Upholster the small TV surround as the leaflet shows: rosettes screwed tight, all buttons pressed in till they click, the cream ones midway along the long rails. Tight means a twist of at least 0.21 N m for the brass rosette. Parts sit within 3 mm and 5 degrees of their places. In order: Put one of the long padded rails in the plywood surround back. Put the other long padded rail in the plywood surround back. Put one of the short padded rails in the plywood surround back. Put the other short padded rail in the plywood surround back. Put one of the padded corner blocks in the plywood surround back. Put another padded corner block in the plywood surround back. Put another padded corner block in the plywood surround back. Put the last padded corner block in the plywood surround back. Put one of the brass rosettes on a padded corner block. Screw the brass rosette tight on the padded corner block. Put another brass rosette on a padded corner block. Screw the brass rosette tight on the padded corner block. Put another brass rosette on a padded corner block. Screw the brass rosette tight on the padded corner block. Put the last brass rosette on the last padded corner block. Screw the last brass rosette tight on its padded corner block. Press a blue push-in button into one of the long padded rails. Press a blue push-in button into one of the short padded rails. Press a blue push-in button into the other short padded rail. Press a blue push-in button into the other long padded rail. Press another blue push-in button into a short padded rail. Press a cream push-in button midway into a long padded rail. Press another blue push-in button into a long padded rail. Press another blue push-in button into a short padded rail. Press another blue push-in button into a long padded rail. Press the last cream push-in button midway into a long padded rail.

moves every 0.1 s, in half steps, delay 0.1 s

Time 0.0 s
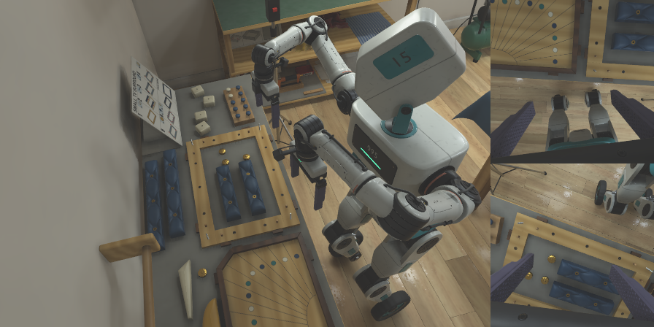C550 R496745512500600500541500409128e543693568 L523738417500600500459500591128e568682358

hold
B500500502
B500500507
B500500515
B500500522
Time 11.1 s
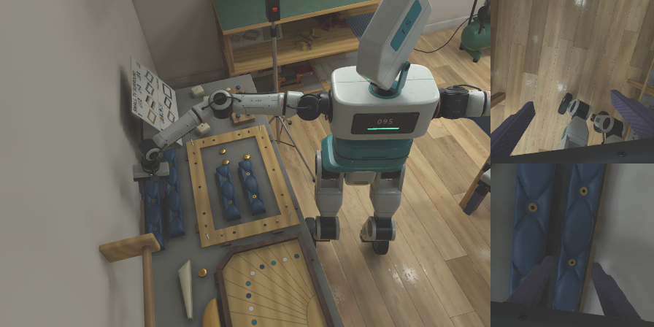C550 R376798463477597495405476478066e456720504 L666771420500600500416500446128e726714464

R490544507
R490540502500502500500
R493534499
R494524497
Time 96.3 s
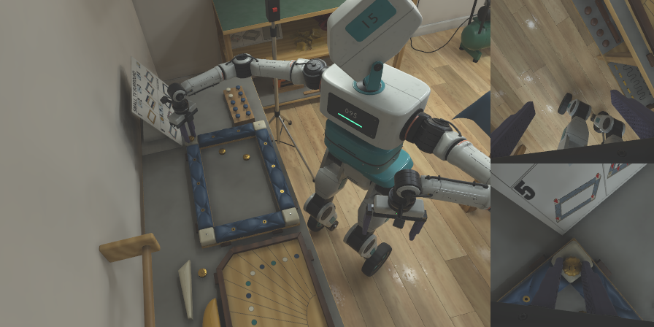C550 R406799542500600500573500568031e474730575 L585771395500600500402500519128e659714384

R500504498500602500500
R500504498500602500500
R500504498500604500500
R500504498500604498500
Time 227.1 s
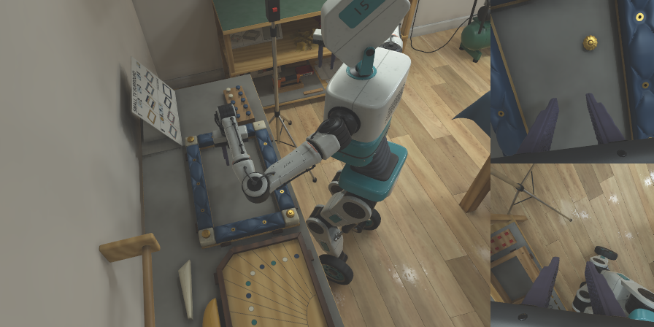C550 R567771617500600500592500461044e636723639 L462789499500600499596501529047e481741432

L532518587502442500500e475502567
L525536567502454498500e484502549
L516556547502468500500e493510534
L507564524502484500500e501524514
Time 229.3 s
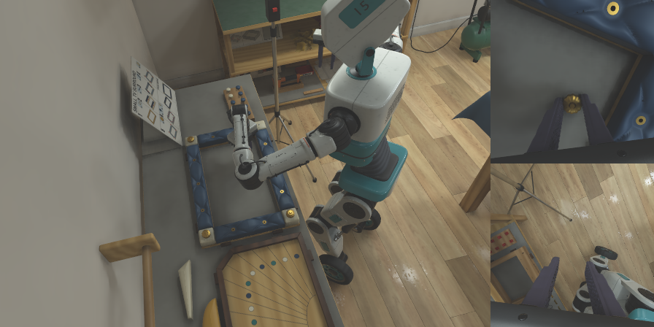C550 R567771617500600500592500461044e636723639 L469811519500600500573500568031e478748445

hold
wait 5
L500472500
L502444502
L504426510500494500500
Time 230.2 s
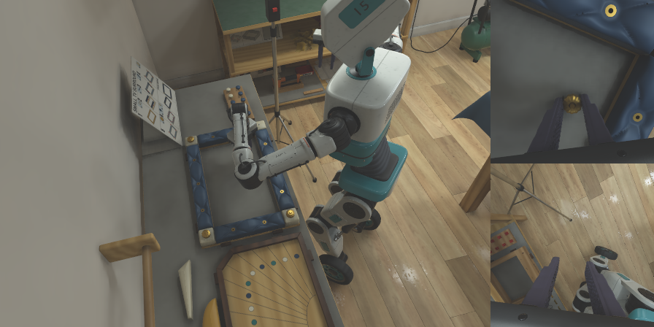C550 R567771617500600500592500461044e636723639 L469805519500600500573500568030e478746445

L507426520500488500500
L513446533500478500500
L518472545498468500500e488486550
L525488567500456500500e487480564
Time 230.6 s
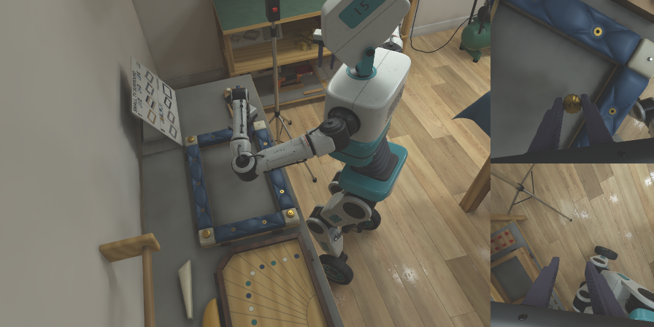C550 R567771617500600500592500461044e636723639 L472794526500600500561500579030e475742453

L531496583500446500500e493490582
L534500591500440500500e500502592
L534502589502438500500e504500586
L529500573502450500500e505492568
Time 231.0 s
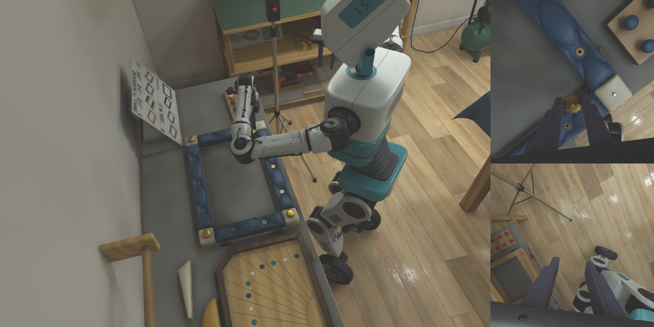C550 R567771617500600500592500461044e636723639 L479793545500600499521501598030e475741472

L520498553502464500500e504484546
L511498528502480500500e501484520
Le500494504
hold
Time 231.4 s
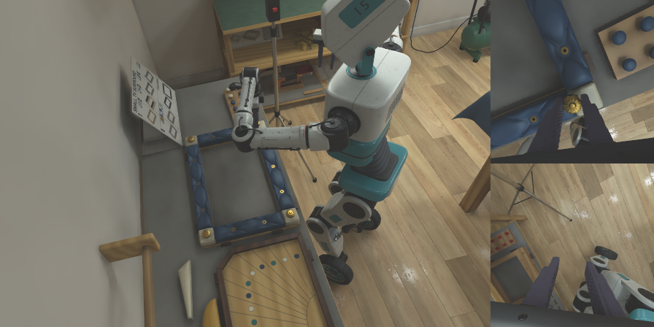C550 R567771617500600500592500461044e636723639 L482793553500600500504500600030e475738479

hold
L507506520
L516514539
L515520531
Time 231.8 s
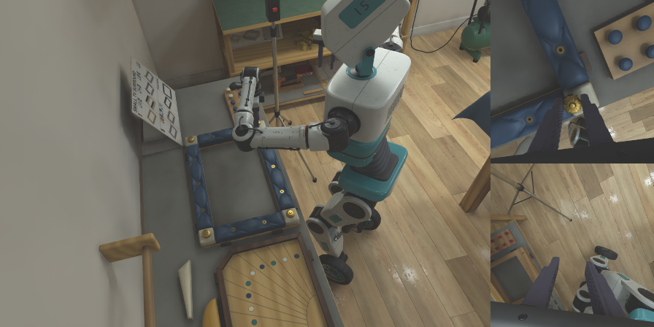C550 R567771617500600500592500461044e636723639 L484795557500600500504500600030e476739483

L505522514
L500520502
L500516500
L500510500
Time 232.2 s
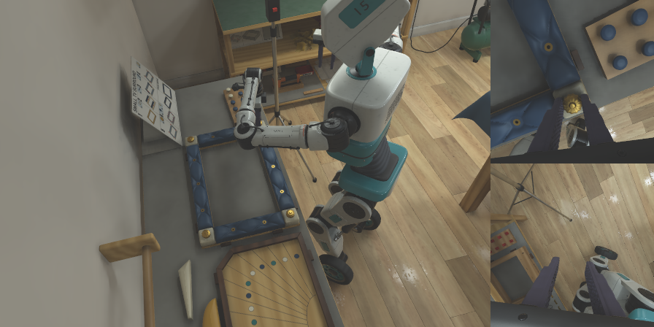C550 R567771617500600500592500461044e636723639 L484799558500600500504500600030e477741484

hold
hold
L500504500500542500500
L500504500500584500500
L500504500500598500500
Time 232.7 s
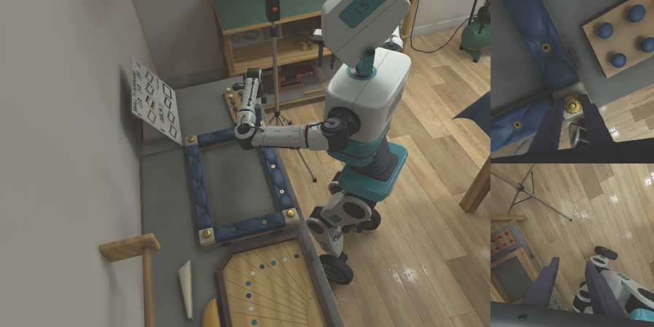C550 R567771617500600500592500461044e636723639 L484799559500600500526500597030e477741484

L500504500500600500500e496486496
L500504500500602500500
L498504498500602500500
L498504498500602500500
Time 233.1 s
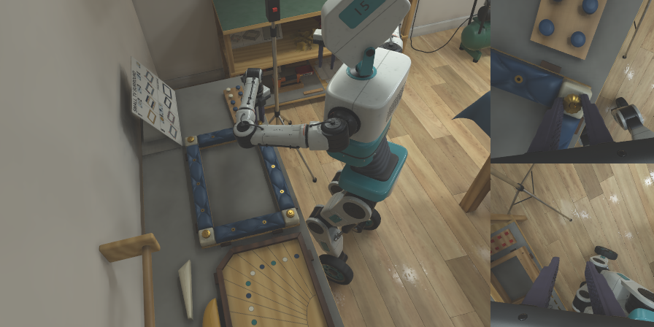C550 R567771617500600500592500461044e636723639 L485799559500600500585500553030e476738484

L498504498500600500500
L498504498500600500500
L498504498500602500500e498488500
L496504498500602500500
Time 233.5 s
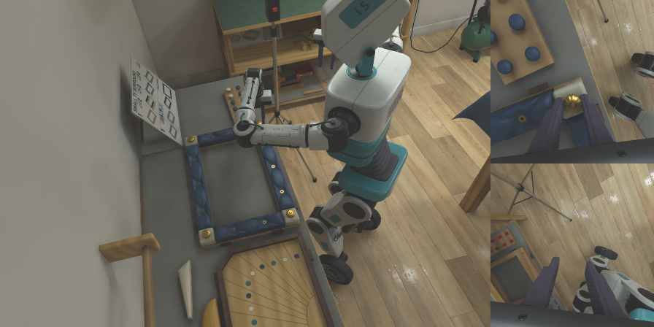C550 R567771617500600500592500461044e636723639 L485799559500600500598500479030e476737484

L496504498500600500500
L496504498500600502500
L494504498500602502500
L494504500500602502500
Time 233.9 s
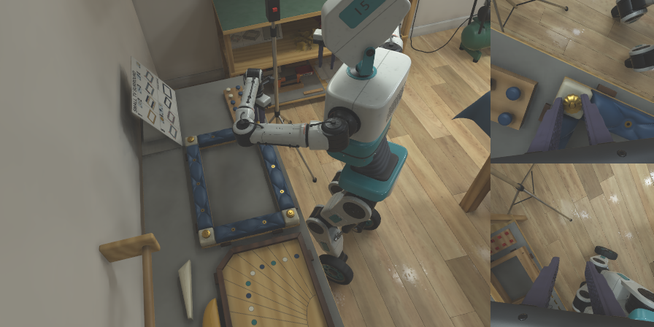C550 R567771617500600500592500461044e636723639 L485799559500600501564500423030e476736484

L494504500500600502500e498488498
L494504500500600502500
L494504500500600502500
L494504500500602500500
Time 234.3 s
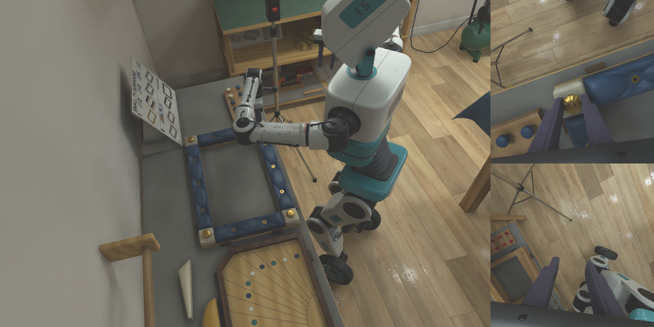C550 R567771617500600500592500461044e636723639 L485799558500600500484500401030e476734484

L494504502500602500500
L494504502502600502500
L494504502502600502500e498492496
L494504502502602500500
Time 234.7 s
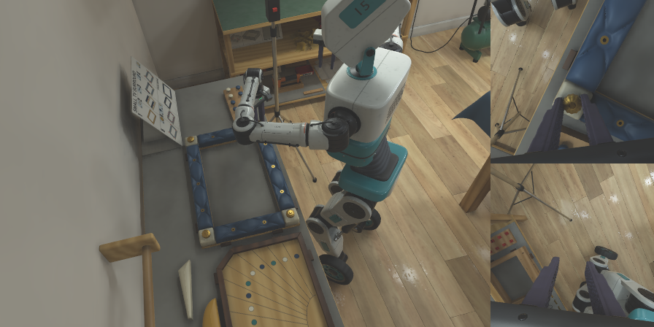C550 R567771616500600500592500461044e636723639 L485799558500600500420500440030e476733484

L496504504502594500500
L496504504502558500500
L496504504500522500500
hold
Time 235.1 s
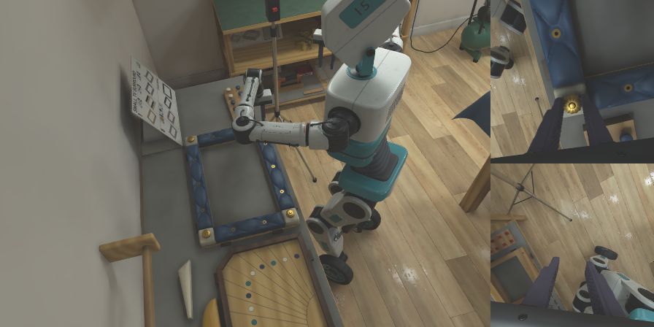C550 R567771616500600500592500461044e636723639 L485799558500600500401500488030e476733484

hold
L496504504502500500510
hold
hold
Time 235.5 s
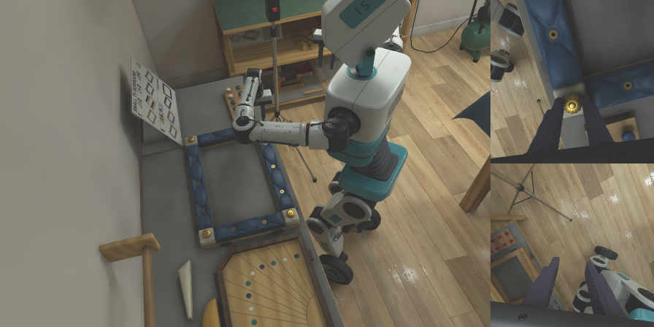C550 R567771617500600500592500461044e636723639 L484799558500600500400500491040e476733484

hold
hold
L502500498
L502500498500492500500
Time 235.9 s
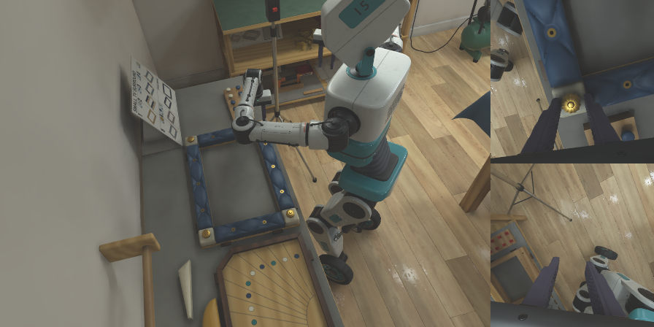C550 R567771617500600500592500461044e636723639 L484800559500600500400500491040e476733484

L500500500500454500500
L500500500500414500500e500498502
L500500500500396500500
L500500500500392500500
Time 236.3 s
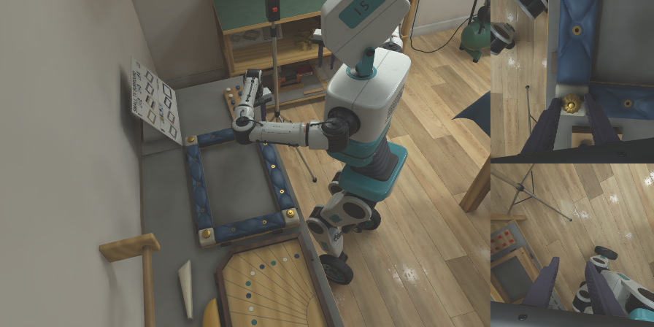C550 R567771617500600500592500461044e636723639 L484800558500600500420500440040e476733484

L500500500500392500500
L500500500500392500500
L500500500500392500500e500498500
L500500500498394500500
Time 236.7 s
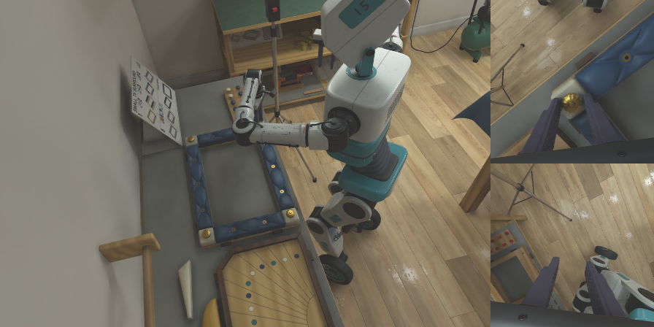C550 R567771617500600500592500461044e636723639 L484800558500600500490500401040e476734483

L500498500498394500500
L502500500500392500500
L500500500500392500500
L500500500500392500500
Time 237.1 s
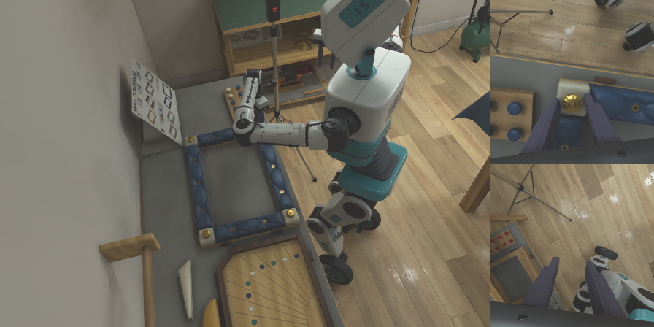C550 R567771617500600500592500461044e636723639 L484799558500600500566500424040e476736484

L500500500500392500500e500502500
L500500500500392500500
L500498500498392500500
L500500500498394500500
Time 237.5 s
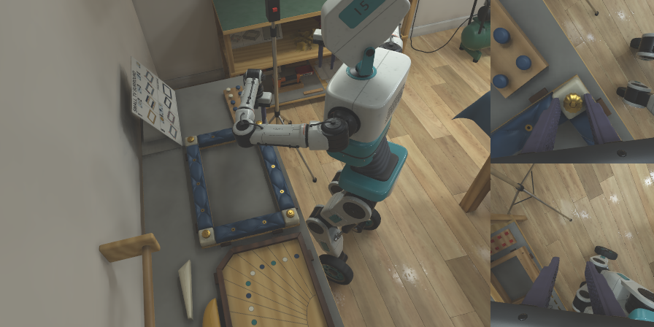C550 R567771617500600500592500461044e636723639 L485799558500600500600500497040e476737484

L500500500500394500500
L500500500500392500500e500502498
L500500500500392500500
L500500500500392500500
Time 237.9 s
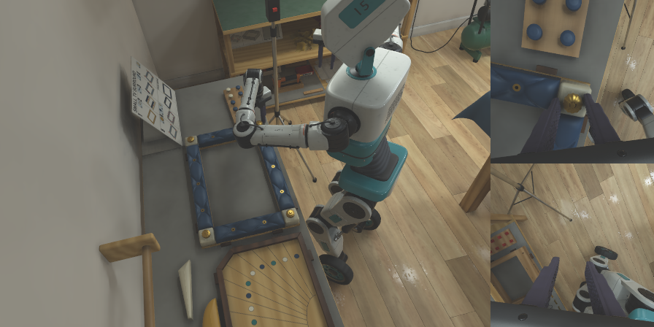C550 R567771617500600500592500461044e636723639 L484799558500600500570500571040e477739484

L500500500500392500500
L500500500500392500500
L500500500500392500500
L500500500500394500500e502508500
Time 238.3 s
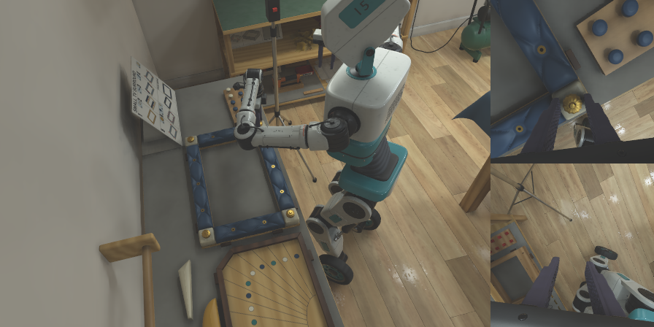C550 R567771617500600500592500461044e636723639 L485799558500600500496500600040e477742484

L500500500500394500500
L500500500500392500500
L500500500500392500500e502508500
L500500500500400500500
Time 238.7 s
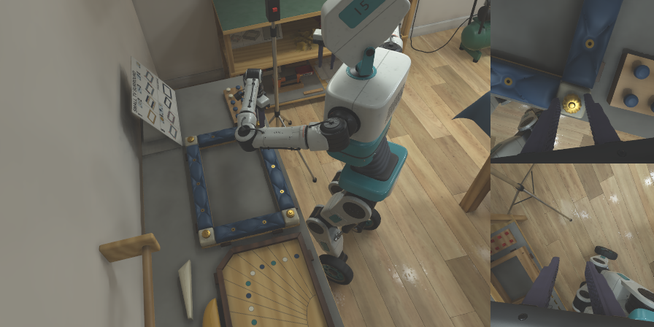C550 R567771617500600500592500461044e636723639 L484799558500600500424500565040e478744485

L500500500500438500500
L500500500500478500500
hold
L500500500500502500460
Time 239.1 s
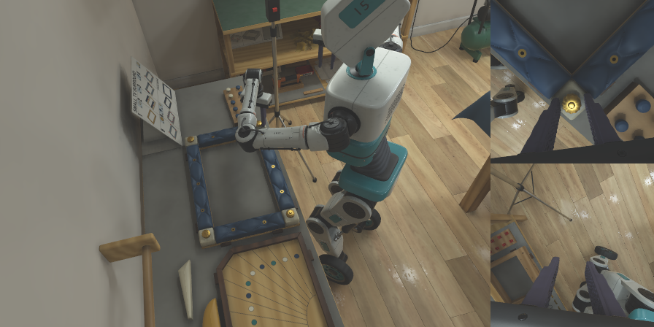C550 R567771617500600500592500461044e636723639 L484799558500600500409500541040e478745485

hold
hold
hold
L498500502500506500500
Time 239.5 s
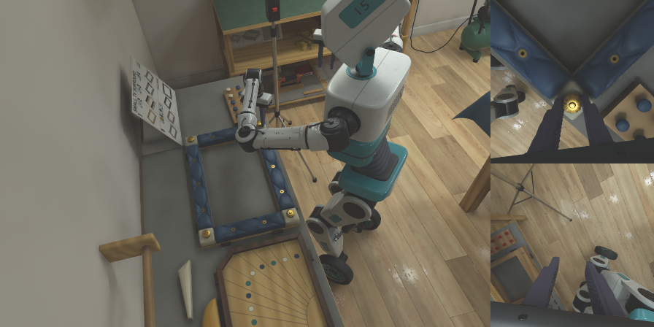C550 R567771617500600500592500461044e636723639 L485799558501600500409501542030e478745485

L498500502500546502500
L498500502502588502500
L500500502502604500500
L500500502500608500500e496484498
